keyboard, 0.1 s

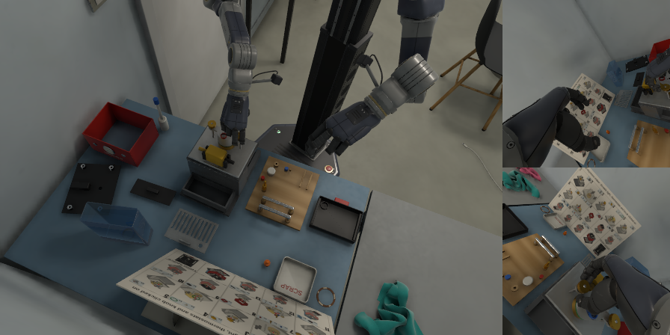R -3 846 576, 0 100 0, -14 0 -99, 29, tips 15 25 124, 24 69 126, 6 69 125, -10 41 64, -22 40 58. L 196 655 417, -23 97 -12, 85 26 45, 64, tips 15 -7 125, 24 -86 126, 7 -86 126, -10 -41 66, -21 -39 59. Base. Camera 1068, 3 88 48, 100 -4 0

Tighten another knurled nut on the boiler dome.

R> d1 ring 0 0 1 little 1 0 1
